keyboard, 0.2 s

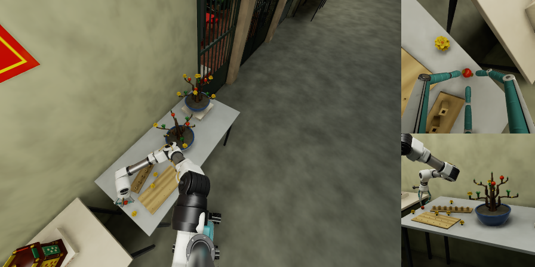R -562 1191 150, -32 93 -18, -90 -24 37, 44, tips 0 -28 200, 25 14 200, -24 14 199. Base. Head -83 58. Camera 1256, 0 85 53, 100 0 0

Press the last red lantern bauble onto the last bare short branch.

> f3 q1
